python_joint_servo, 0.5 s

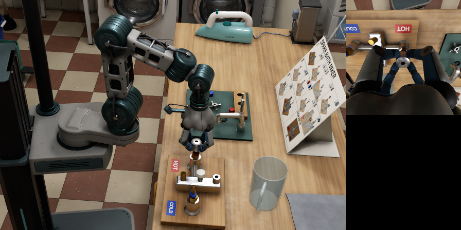R joints 19 4 -11 129 0 63 -56, 451 -154 133, 0 0 -100, 83 55 0, 31, tips 0 -25 157, 24 0 157, 0 26 157, -26 0 157. Torso joints 578. Base. Camera 187 -1316 1221, 12 77 -63, 99 -13 3
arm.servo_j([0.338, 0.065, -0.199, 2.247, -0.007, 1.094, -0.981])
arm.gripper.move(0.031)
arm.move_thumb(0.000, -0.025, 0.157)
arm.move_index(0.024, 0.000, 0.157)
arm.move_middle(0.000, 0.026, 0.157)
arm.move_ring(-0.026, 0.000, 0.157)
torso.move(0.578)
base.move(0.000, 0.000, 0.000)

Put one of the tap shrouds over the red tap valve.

arm.servo_j([0.339, 0.065, -0.180, 2.276, -0.009, 1.046, -0.980])
arm.gripper.move(0.016)
arm.move_thumb(0.000, -0.015, 0.153)
arm.move_index(0.008, 0.000, 0.149)
arm.move_middle(0.000, 0.010, 0.150)
arm.move_ring(-0.011, 0.000, 0.150)
